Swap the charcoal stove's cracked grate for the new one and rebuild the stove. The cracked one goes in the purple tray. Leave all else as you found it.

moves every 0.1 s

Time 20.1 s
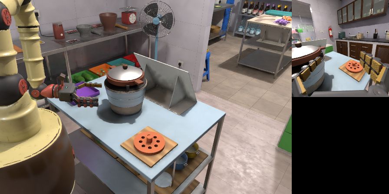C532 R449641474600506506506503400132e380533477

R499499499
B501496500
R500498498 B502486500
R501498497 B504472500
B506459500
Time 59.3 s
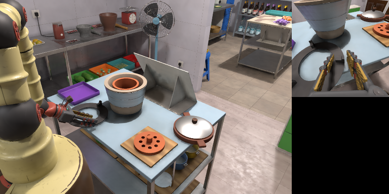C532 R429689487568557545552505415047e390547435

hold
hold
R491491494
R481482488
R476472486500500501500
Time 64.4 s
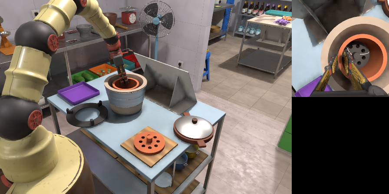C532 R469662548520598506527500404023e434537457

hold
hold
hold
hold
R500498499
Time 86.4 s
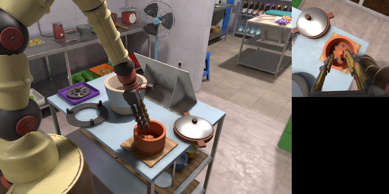C532 R502665451533594491475500403046e445512412

R506525497
R505524496
R505522497
R504522497
R504522497
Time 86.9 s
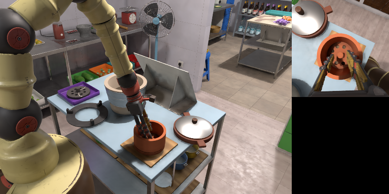C532 R505679450533594491475500403046e452521418

R504520498
R503518497
R502510498
hold
hold
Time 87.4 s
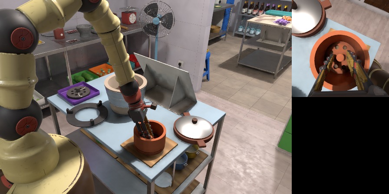C532 R507686450534594491475500403046e455527421

hold
R500499499500500500460
R500499499500500500460
R500499499500500500460
hold
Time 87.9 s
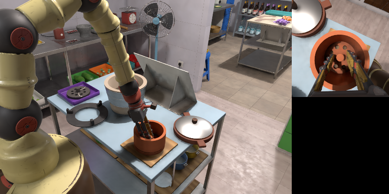C532 R507686450534594491475500403046e455527421

hold
R500498498501500500460
R500498498501500500461
hold
hold
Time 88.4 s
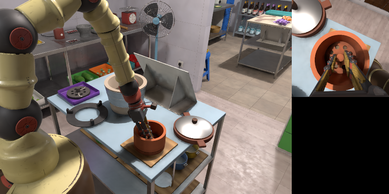C532 R507686450534594492475501403027e455527420

hold
R499496498
R499485499
R499470501
R498454510500499499500
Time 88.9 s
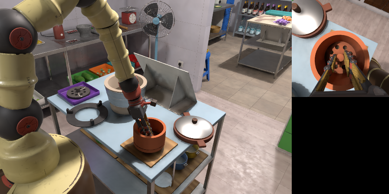C532 R506680450533594492476500403027e453523419

R494444517500497500500
R492441525500496499500
R492443529501496499500
R491446530501495499500
R491447531500495500500
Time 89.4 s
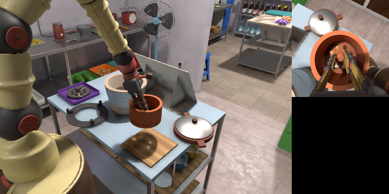C532 R501654463534594494483500401027e442508413

R490448533500495500500
R488450537501494499500
R486457542501493499500
R484464547501492499500
R483475551501492500500
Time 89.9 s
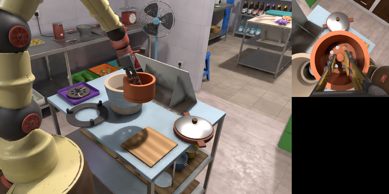C532 R492635484534594497494499400027e434503412

R482483554502491500500
R481494553501491499500
R482500551501492499500
R484504541501493500500
R488504531502494500500
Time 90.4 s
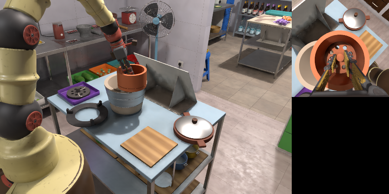C532 R483637509534594501508498400027e432508425

R494500515
hold
R500492499
hold
hold
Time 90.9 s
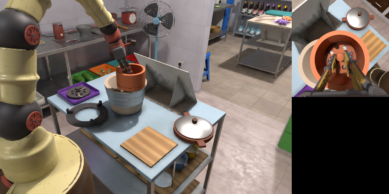C532 R482637511534594503510500400027e431510427

hold
hold
hold
hold
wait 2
R500494498
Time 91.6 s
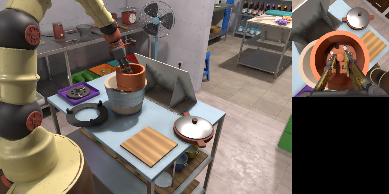C532 R482637511534594503510500400027e431510427

hold
hold
hold
R495496510
R490496523
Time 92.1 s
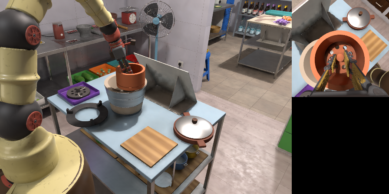C532 R481637514534594503510500400027e431510428

R486497535501500500500
R485499539
R486505534502500501500
R489511526
R494519512
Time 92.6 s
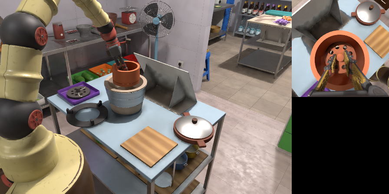C532 R473642531533594504509501400027e430518440

R498524503501499500500
R500529497
R500528497
R499528498
R499527499
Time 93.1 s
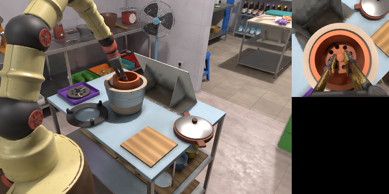C532 R473660532533594504510501401027e431526447

R499522498
R500516497
R502512496
R503510496
R501504497
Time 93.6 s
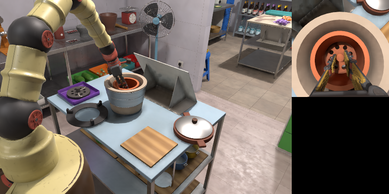C532 R473669532533594505510502401027e433532452

hold
hold
R500500497500500500519
hold
hold
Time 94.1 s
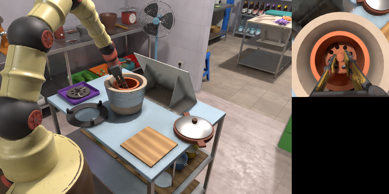C532 R473669532533594505510502401029e433532452

hold
hold
hold
hold
hold
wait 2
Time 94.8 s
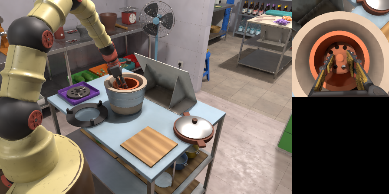C532 R473669531533594505510501401046e433532452

R498486499500500500508
R495473498
R492459498
R490454497
R488451497500500499500
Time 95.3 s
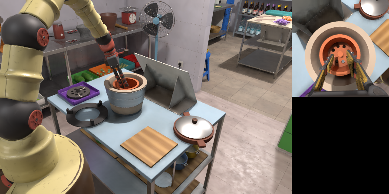C532 R470653531533594505510502401046e430524446

R485454493500499498500
R478462484501497495500
R469470474502495491500
R463478467502494489500
R462482466502493488500
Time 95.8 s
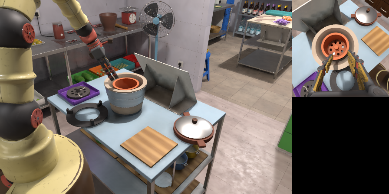C532 R456637519545588512519504402054e419511430

R462491465502493487500
R462501465502493487500
R463512466502494488500
R465521468502494489500
R468529470502494490500
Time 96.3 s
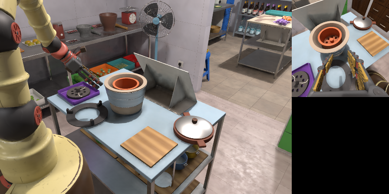C532 R437642502562575523531504405054e406508419

R471533472502494490500
R473536473502495491500
R474539474502496492500
R476540476502496493500
R477541478502495493500
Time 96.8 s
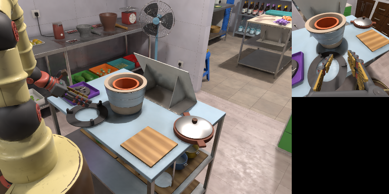C532 R424662489570563532540502408054e392521426

R477541478501495493500
R478539478501496493500
R482532482502496494500
R487523487501497496500
R493511492
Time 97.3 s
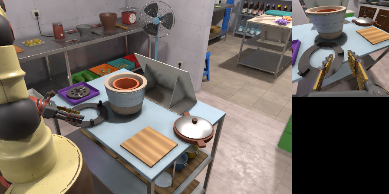C532 R414679480575554539546500411054e376539433

R499503496500500500500
R501498499
hold
hold
hold
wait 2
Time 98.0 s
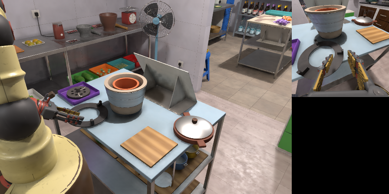C532 R414680480575554539546500411054e375540434

R500499499
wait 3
R507503502
R514508506
R519512508
R519512508
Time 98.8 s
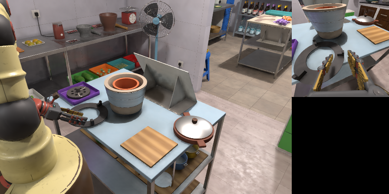C532 R419683483575554538546500411054e378543437

R518512507
R517511506
R516510505
R513508505
R508504502
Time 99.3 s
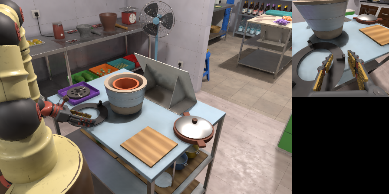C532 R428689487575554538546500411054e383549443

hold
hold
hold
R500498499500500500460
R501498499500500500460
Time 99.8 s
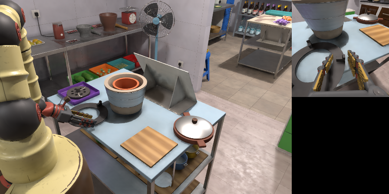C532 R428690488575554539546500411054e384549444

R501498499500500500460
hold
hold
R500498499500500500460
R500498499500500500460
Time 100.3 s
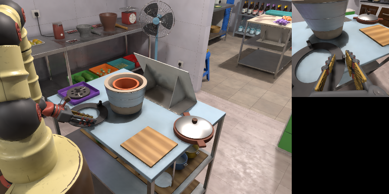C532 R429690488575554539546500411034e384549444

R500498499501500500466
hold
hold
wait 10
R499497499499500500500
R498491501496500498500
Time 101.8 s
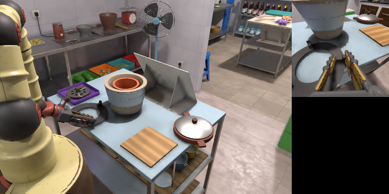C532 R428690488575554538546500411032e384549444

R497482504492500496500
R496474507487500493500
R495468510484500492500
R494466512483500491500
R493466515483499491500
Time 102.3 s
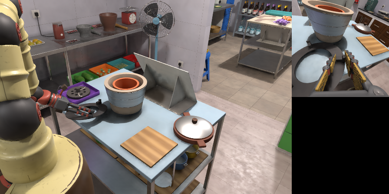C532 R426678492581553525544474414032e383541444

R492466516483499490500
R491466518483499490500
R490467519483499491500
R490469521483499491500
R489470523483499491500
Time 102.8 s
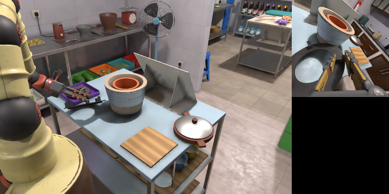C532 R421662501589544510537442427032e380539448

R488472524483499491500
R488475525483499491500
R488477525484498491500
R488479526484498491500
R488478525485499492500
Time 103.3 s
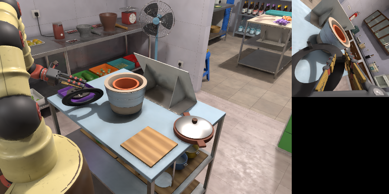C532 R414651514595530498525417450032e375547455

R491472517489499494500
R495463509494499496500
R498451501499499498500
R499445499
R499441499
